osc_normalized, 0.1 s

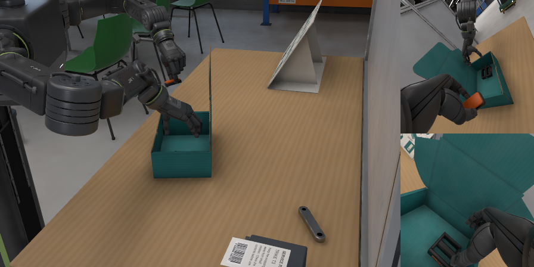R 467 -94 114, 1 17 -99, 100 3 2, 66, tips 13 0 104, 17 78 106, 3 78 105, -11 79 102, -23 79 90. L 435 137 170, 11 -8 -99, -44 89 -12, 12, tips 12 -23 104, 12 -56 105, 6 -38 53, -8 -36 47, -19 -35 42. Base. Camera 541 -1119 664, -2 88 -48, 100 0 -4

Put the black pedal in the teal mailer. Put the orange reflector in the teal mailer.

[-0.034, -0.131, 0.063, -0.028, -0.054, 0.142, -0.63, 0.000, 0.000, 0.000, 0.000, 0.000, 0.000, 0.000, 0.000, 0.000, 0.000, 0.000, 0.000, 0.000, 0.000, 0.000, 0.002, -0.088, -0.037, 0.019, 0.019, -0.066, 1.00, 0.000, 0.000, 0.000, 0.000, 0.000, 0.000, 0.000, 0.000, 0.000, 0.000, 0.000, 0.000, 0.000, 0.000, 0.000, 0.000, 0.000, 0.000]
